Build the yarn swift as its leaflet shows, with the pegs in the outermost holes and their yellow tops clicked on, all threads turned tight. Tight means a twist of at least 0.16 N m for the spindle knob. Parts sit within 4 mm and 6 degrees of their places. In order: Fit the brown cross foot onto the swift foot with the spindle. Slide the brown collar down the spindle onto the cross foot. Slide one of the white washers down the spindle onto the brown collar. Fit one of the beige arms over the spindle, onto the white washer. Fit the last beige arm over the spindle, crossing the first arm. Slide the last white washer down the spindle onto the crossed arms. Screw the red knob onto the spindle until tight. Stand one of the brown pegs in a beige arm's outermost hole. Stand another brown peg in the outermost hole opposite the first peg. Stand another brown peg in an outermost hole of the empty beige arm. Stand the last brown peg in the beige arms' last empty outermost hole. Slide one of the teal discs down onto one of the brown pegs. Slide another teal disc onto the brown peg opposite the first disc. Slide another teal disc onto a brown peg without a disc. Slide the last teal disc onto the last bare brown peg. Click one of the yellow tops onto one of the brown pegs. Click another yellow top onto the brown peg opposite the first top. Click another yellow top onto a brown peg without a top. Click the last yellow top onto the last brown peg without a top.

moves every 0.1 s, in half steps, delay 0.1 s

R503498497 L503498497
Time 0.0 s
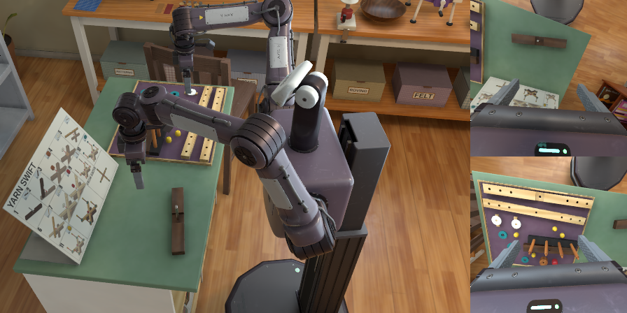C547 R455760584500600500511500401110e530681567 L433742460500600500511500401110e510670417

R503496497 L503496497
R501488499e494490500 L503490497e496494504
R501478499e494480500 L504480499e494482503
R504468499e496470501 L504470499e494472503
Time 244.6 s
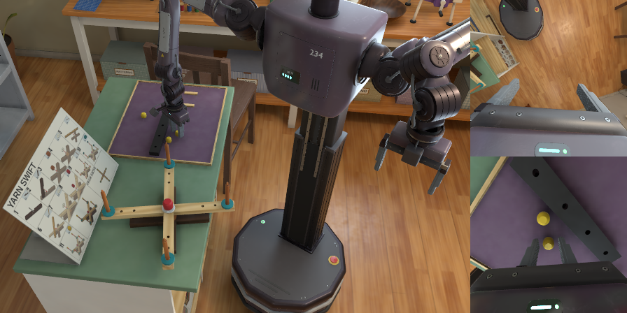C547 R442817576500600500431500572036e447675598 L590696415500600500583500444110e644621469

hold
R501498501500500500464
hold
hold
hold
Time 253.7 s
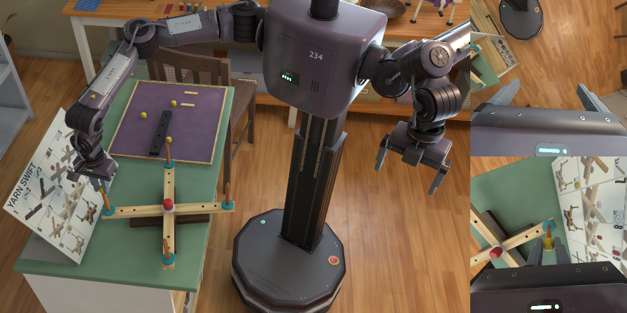C547 R398778472500600500404500529021e432682532 L590696415500600500583500444110e644622470

hold
hold
hold
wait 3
R501482501
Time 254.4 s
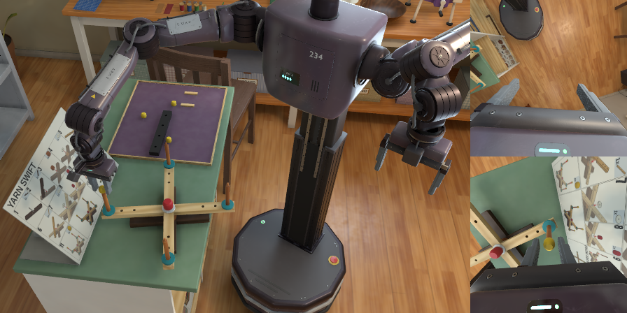C547 R398778472500600500404500529034e432682532 L590696415500600500583500444110e644622470

R504464507
R513460532499510501500
R523468562499522501503e487476571 Le494496494
R529494582500530500500e491486581
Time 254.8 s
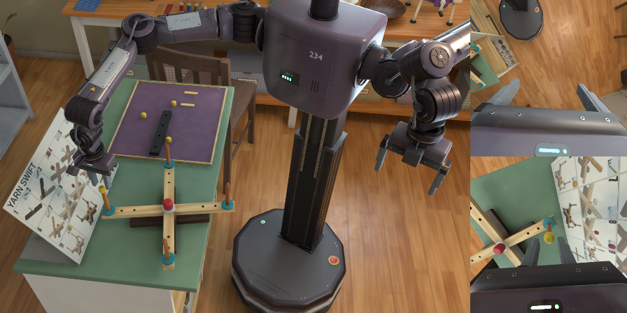C547 R399771476499600500406499534034e430678543 L590696415500600500583500444110e644621470

R535522590500532500500e494504584
R535536593501532499500
R534536589500532497500
R534536586499532499500
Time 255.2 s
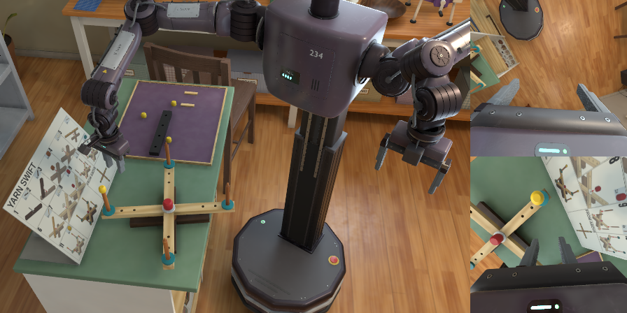C547 R407776496500600500417500556037e431679562 L590696415500600500583500444110e644621470

R535534590500532500500
R535534590500532500500
R535534590500534500500
R535534590500532500500
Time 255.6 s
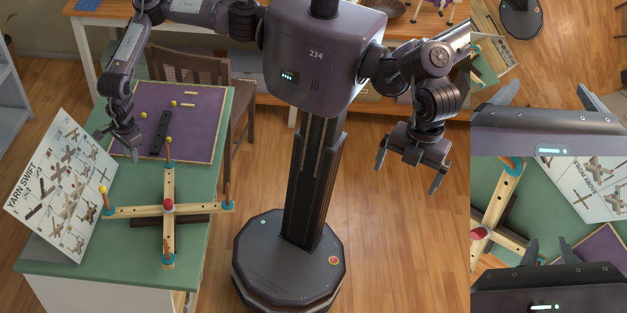C547 R413783513500600500431500572037e434681576 L590696415500600500583500444110e644621470

R535536590500532500500
R535536590500532500500
R535536590500532500500
R534534589500532500500
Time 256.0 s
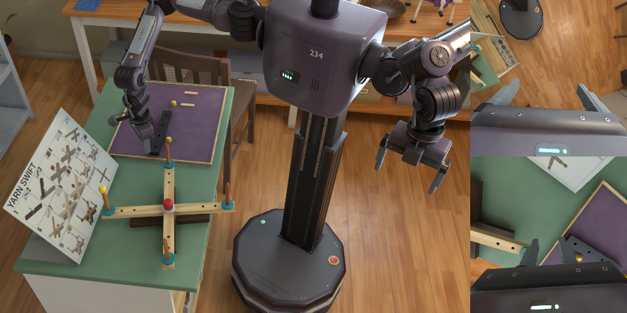C547 R422792535500600500454500589037e444679594 L590696415500600500583500444110e644621470

R536534589500532500500e537494548 Le499500496
R535534587500532500500e537494545
R532532582500530500500e533492538
R529530573500526500500
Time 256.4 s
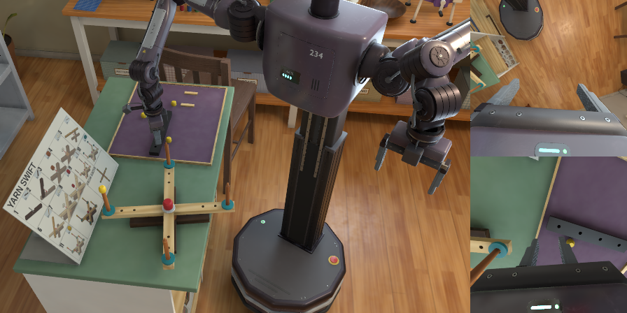C547 R429800555500600500478500598037e452677604 L590696415500600500583500444110e644621469

R523528559500522500500
R517526542500516500500e500488497
R512524528500510500500e489492489
R506514514e491498492
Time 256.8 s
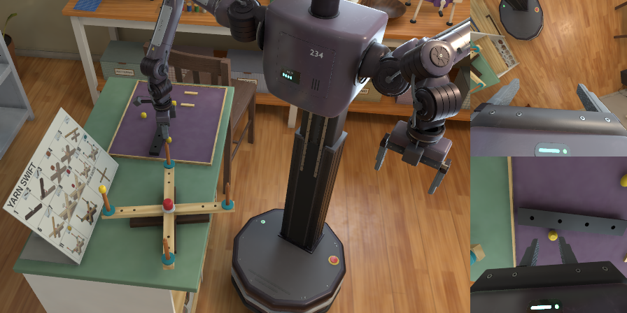C547 R434807566500600500493500600037e452675604 L590696415500600500583500444110e644621469

Re497500497
hold
hold
hold
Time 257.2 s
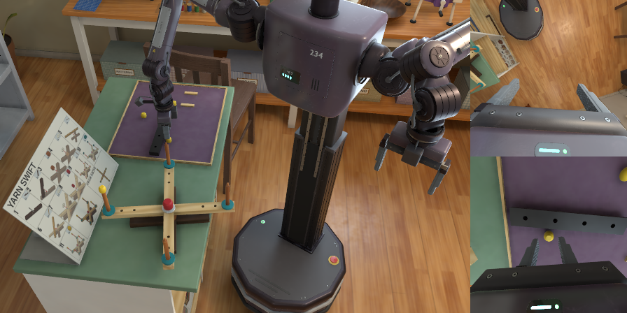C547 R434808567500600500494500600037e452675604 L590696415500600500583500444110e644621469

hold
R501500499
R501500496
hold
hold
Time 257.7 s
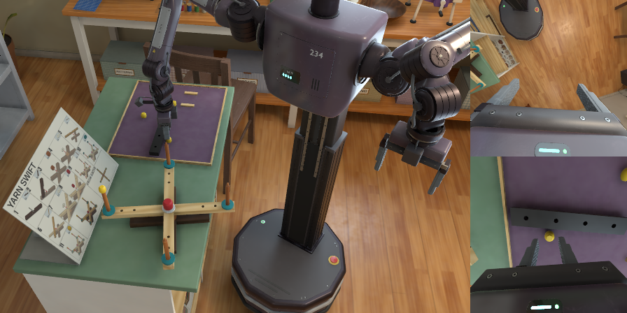C547 R434808567500600500494500600037e452675604 L590696415500600500583500444110e644621469

hold
R503510503
R503520503
R501526501e477506472
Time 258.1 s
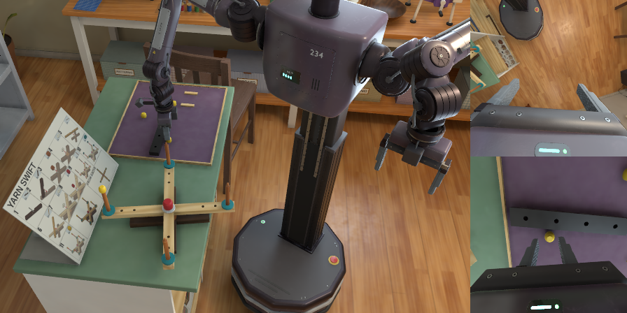C547 R434810567500600500493500600037e450676602 L590696415500600500583500444110e644621469

R503528500e474506469
R501526501e477510472 Le500500497
R503522500
R504514501
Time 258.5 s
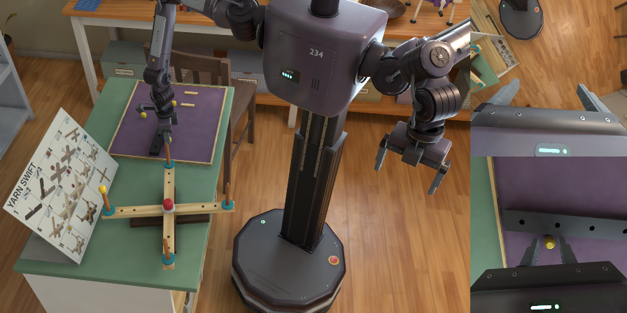C547 R434817567500600500493500600037e445678596 L590696415500600500583500444110e644621469

hold
hold
R501498501500500500463
hold
hold
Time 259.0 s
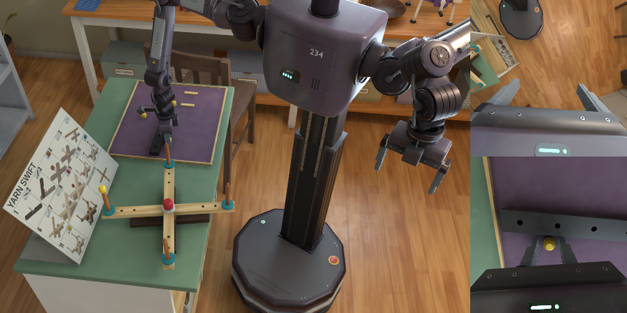C547 R434817567500600500494500600037e445679596 L590696415500600500583500444110e644621469

hold
hold
R503498500
hold
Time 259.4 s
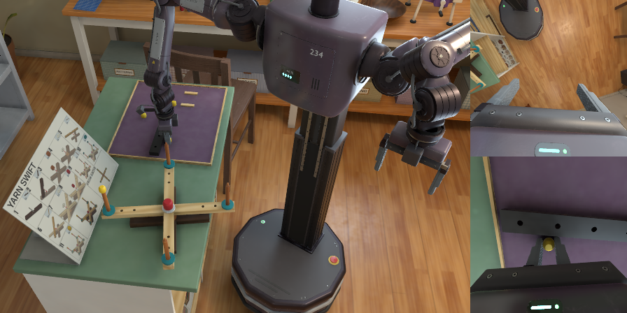C547 R434817567500600500494500600021e445679595 L590696415500600500583500444110e644621469

hold
R501478501
R506458497
R520442477
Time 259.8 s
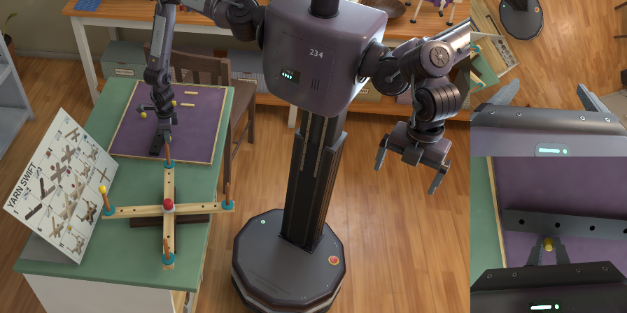C547 R434813566500600500494500600021e447676599 L590696415500600500583500444110e644621469

R536434451
R549442433
R554454422
R557462419
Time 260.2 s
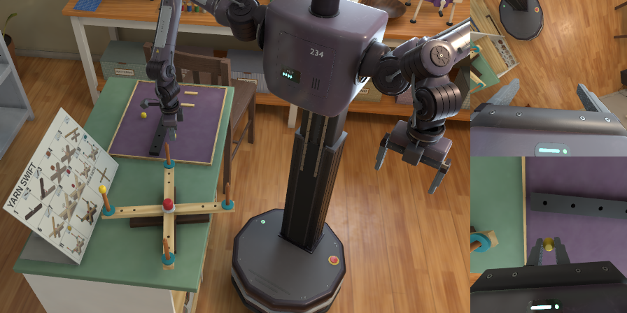C547 R442801555500600500494500600021e451674602 L590696415500600500583500444110e644621469

R557464419
R557462422
R557460422
R557462422
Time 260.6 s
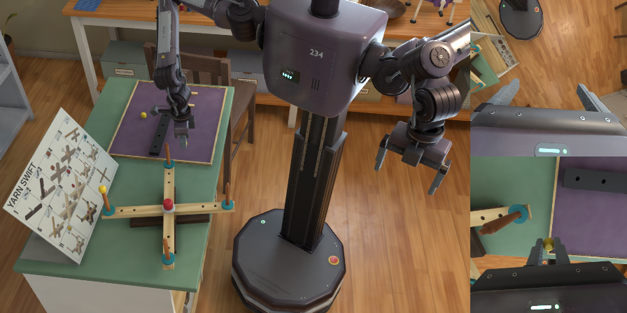C547 R456792534500600500494500600021e443678594 L590696415500600500583500444110e644621469

R557462422
R557462419
R558462420
R557462422
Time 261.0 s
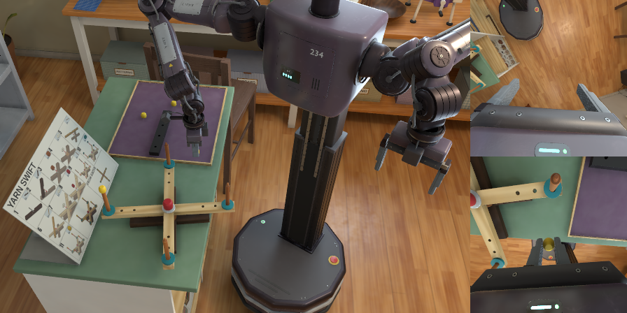C547 R468784516500600500493500600021e434685575 L590696415500600500583500444110e644621469

R557462422
R557462422e484506370
R558462420e491476360
R556464423e505458363
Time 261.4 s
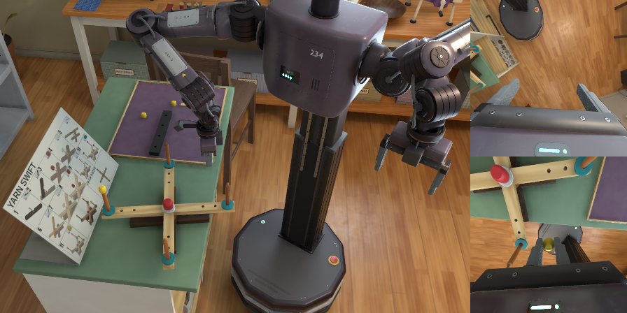C547 R480775498500600500493500600021e430686547 L590696415500600500583500444110e644621469

R553468426e521448372
R547480437e528446394
R539492449e529458419
R526504464e525480443
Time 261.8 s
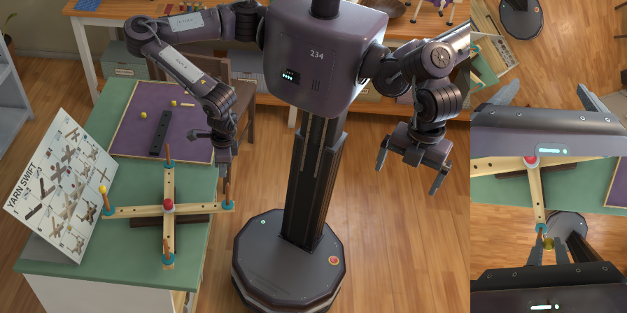C547 R489771484500600501494499600021e434677527 L590696415500600500583500444110e644621469

R517512480
R508510491
hold
hold
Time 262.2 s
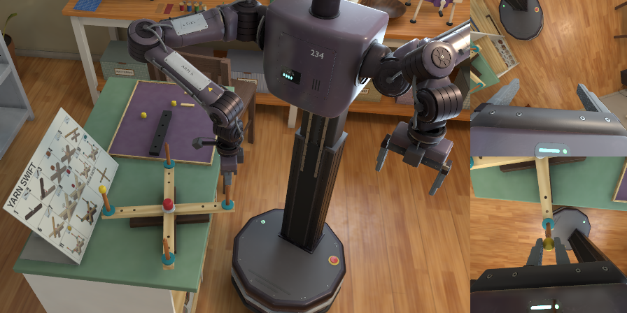C547 R492773479500600500494500600021e437675518 L590696415500600500583500444110e645621469

hold
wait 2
R499500504
hold
R499500504
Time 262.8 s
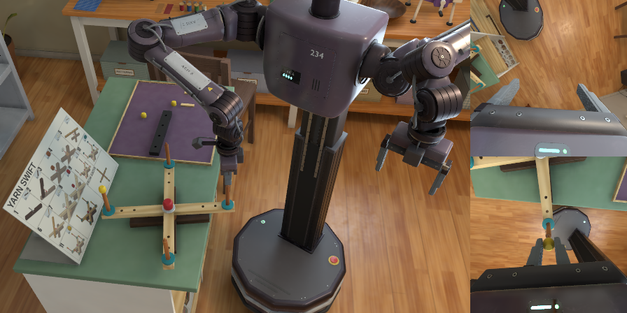C547 R492773480500600500494500600021e437675518 L590696415500600500583500444110e645621469

hold
hold
R497502503
R493508501
R496508501
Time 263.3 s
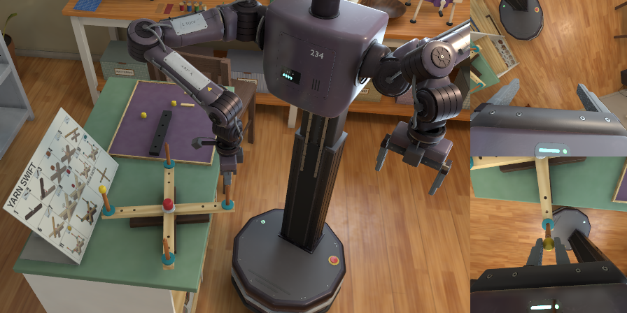C547 R492773480500600500493500600021e437675519 L590696415500600500583500444110e645621469

R501506501
R504506501
R503508503
R500512503
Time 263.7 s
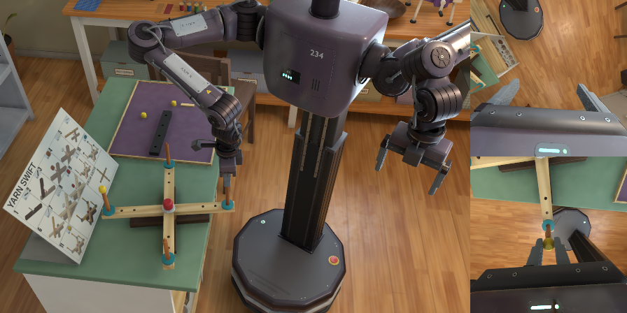C547 R492775480500600500494500600021e437676518 L590696415500600500583500444110e645621469

R500514503
R500508503
hold
hold
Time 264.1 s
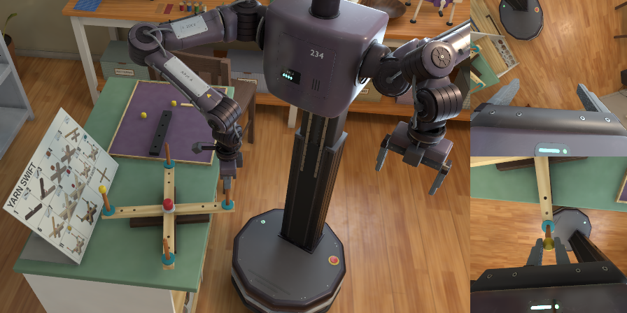C547 R492778480500600500494500600021e437678518 L590696415500600500583500444110e645621469

R507512504497500509500
R513526504497500514500
R510528501500500511500
R504524501500500506500
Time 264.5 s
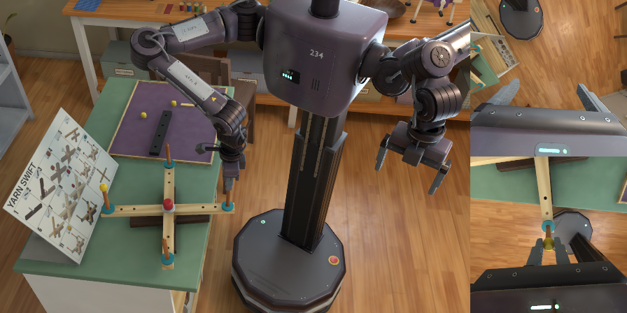C547 R494781480494600500493500600021e441680511 L590696415500600500583500444110e645621469

R499520504
R494516506
R494514506500502500500
R494510503
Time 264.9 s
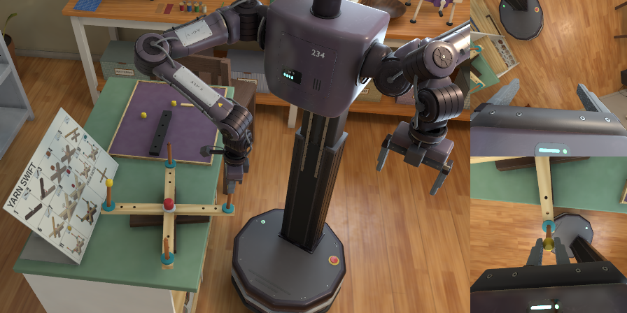C547 R494783480492600499493500600021e441681511 L591696415499600500583501444110e644621469

R494498503500500497500
R494484503501500496500
R492478503500500492500
R487474502501500487500
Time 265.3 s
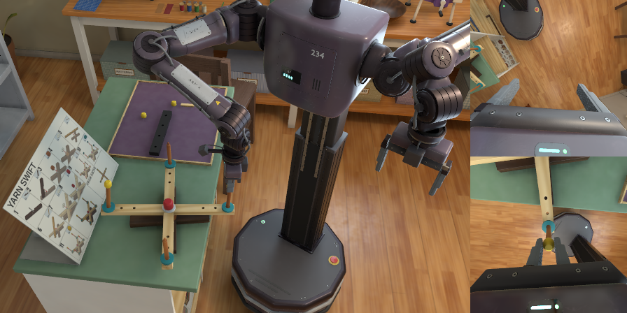C547 R494780480494600500494500600021e439679514 L590696415500600500583501444110e644621469

R492472503
R497476506500500497500
R500486503
hold
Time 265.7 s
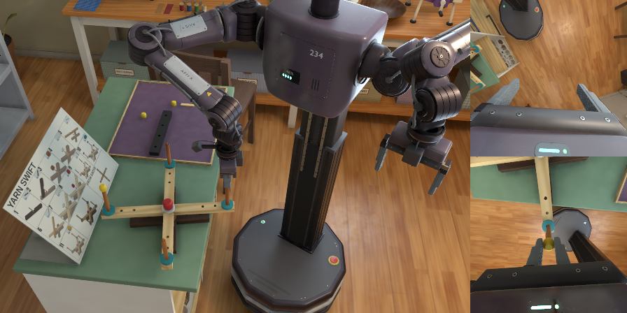C547 R492775480500600500494500600021e437677518 L590696415500600500583500444110e645621469

hold
hold
hold
hold
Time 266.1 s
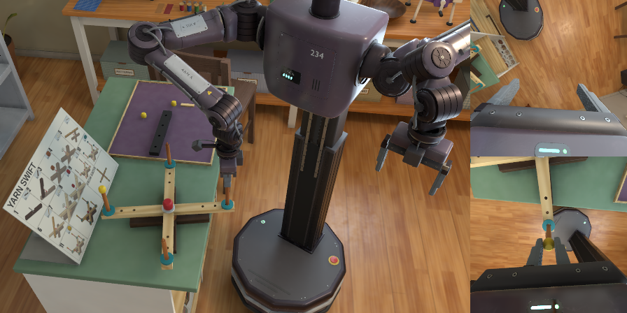C547 R492775479499600500494500600021e437677518 L590696415500600500583500444110e645621469

R499506504
R499514504
R499512504
R500506506499500499513
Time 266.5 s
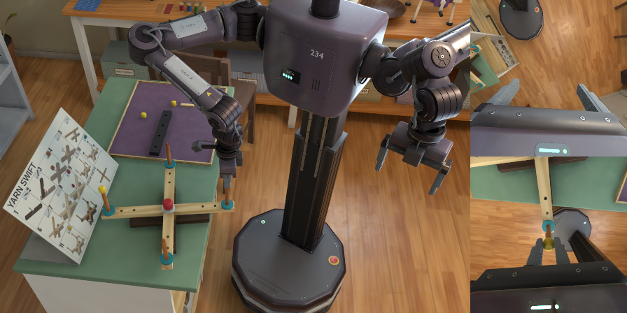C547 R492777480500600500494500600021e437678518 L590696415500600500583500444110e645621469

hold
R499500504
hold
hold
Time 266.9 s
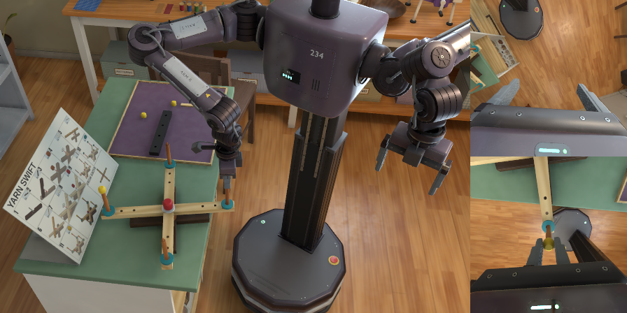C547 R492778480500600500494500600023e437679519 L590696415500600500583500444110e645621469

hold
hold
hold
R500480503e501482499
R497462509500498500500
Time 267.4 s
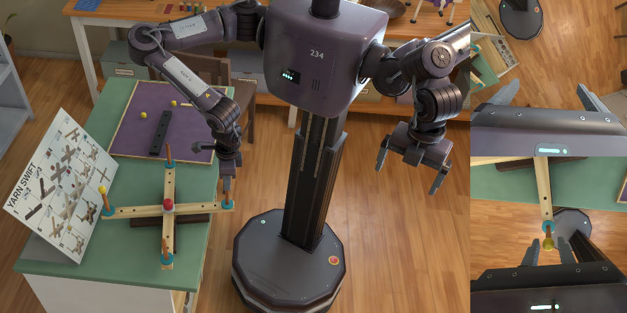C547 R492777480500600500494500600034e437677519 L590696415500600500583500444110e645621469

R479460533500488500500
R457466561500478500503
R442488580500472500500
R436510588500470500500
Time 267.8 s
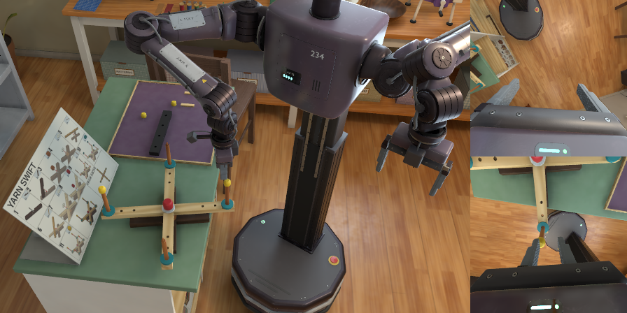C547 R485769489500600500482500598034e431673536 L591696414499600500583501444110e645621470

R437522590500468500500
R439526588501468501500
R442528586501468501500
R442528586500468500500
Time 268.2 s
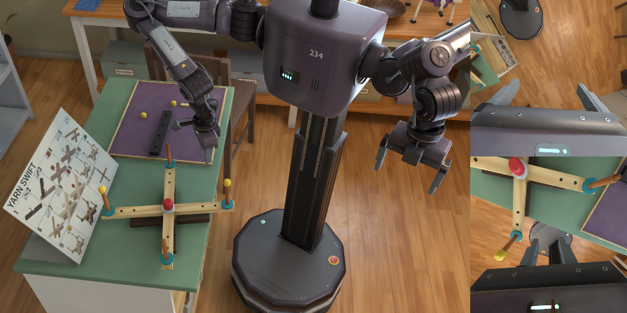C547 R471775509500600500459500591037e431677566 L590696415500600500583500444110e644621469

R440528587500468500500
R440528587499468501500
R439528588499468501500
R439528588501468501500e568500594
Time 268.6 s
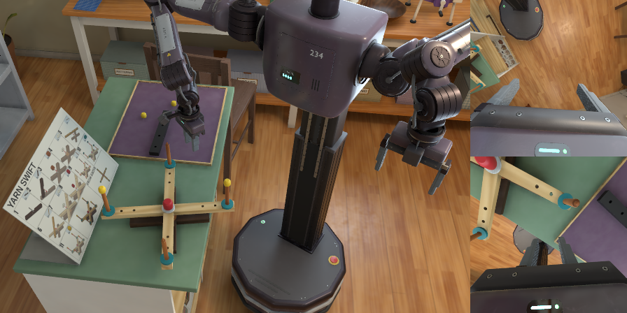C547 R458781528500600499438501579037e446681597 L590696415500600500583500444110e644621469

R439526586501466501500
R437526584500466500500
R439526583499468501500
R439526586499468501500e544490535
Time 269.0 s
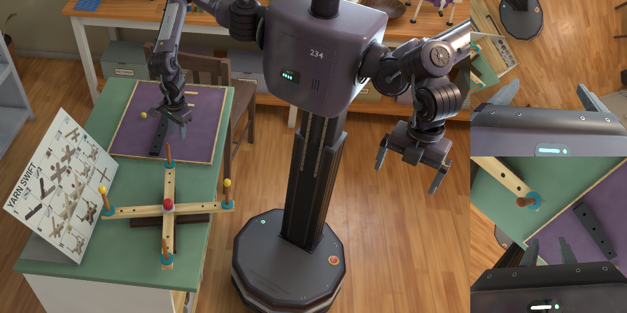C547 R444787547501600500421501561037e459678610 L590696415500600500583500444110e644621469

R440526587500468500500e531494525
R442526586501468501500e520492514
R440528584500468503500e510490507
R440528587500468500500e501494501
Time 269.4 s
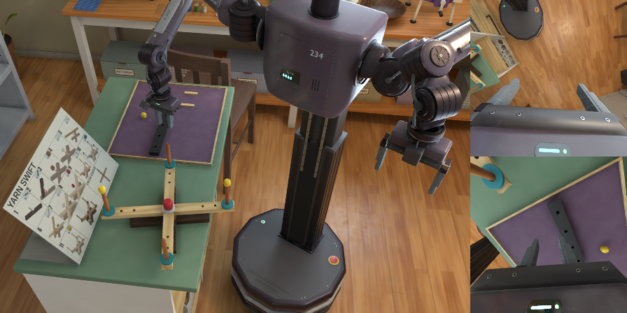C547 R433793564500600500410500543037e464677613 L590696415500600500583500444110e644621469

R442526586500468500500e491494494
R440526584499466501500e484494490
R440526584500468503500e477500483
R443524581501470501500e467496476
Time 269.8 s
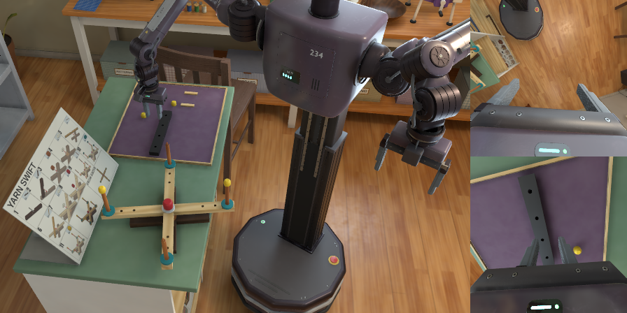C547 R419799583501600499402501519037e462676612 L590696415500600500583500444110e644621469

R453522571500474500500e459494465
R461520557500478500500e457494461
R472522540501484501500e461502462
R483520526501490501500e471506472
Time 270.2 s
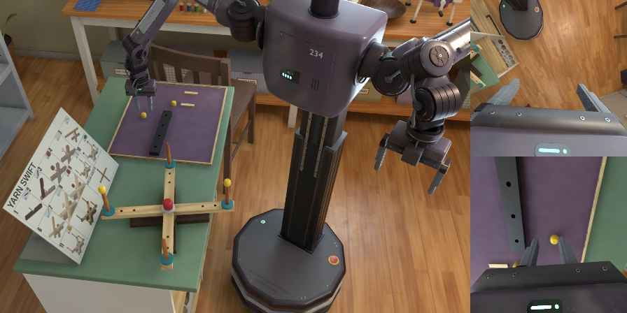C547 R407806600501600500400501497037e451675603 L590696415500600500583500444110e644621469

R495512514e484504485
hold
hold
hold
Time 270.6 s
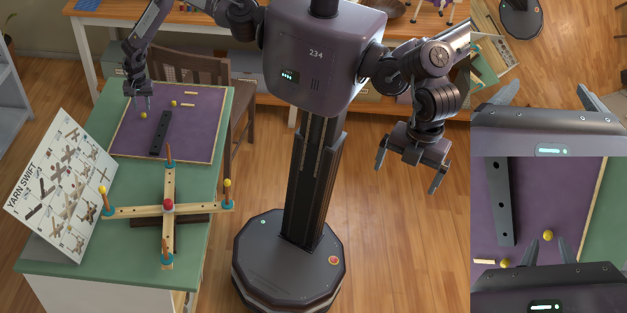C547 R405808603500600500400500494037e450676601 L590696415500600500583500444110e644621469

hold
hold
hold
R504498499
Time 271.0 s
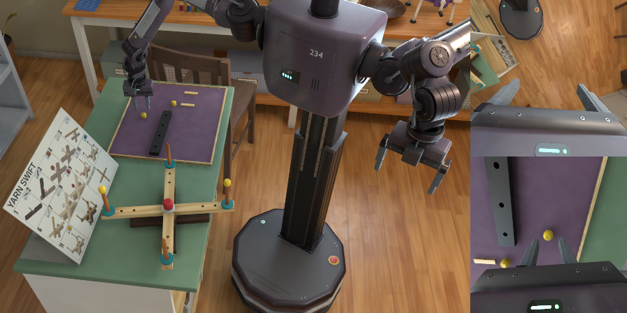C547 R405808603500600500400500494037e450676601 L590696415500600500583500444110e644621469

hold
hold
hold
R503508500
R503520497
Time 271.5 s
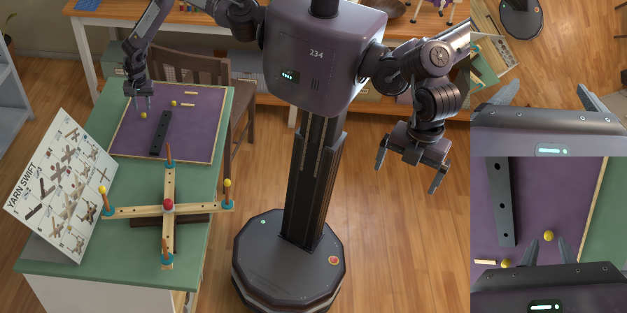C547 R406808603500600500400500494037e449676601 L590696415500600500583500444110e644621469

R501526496
R501526499
R501526501
R503524503
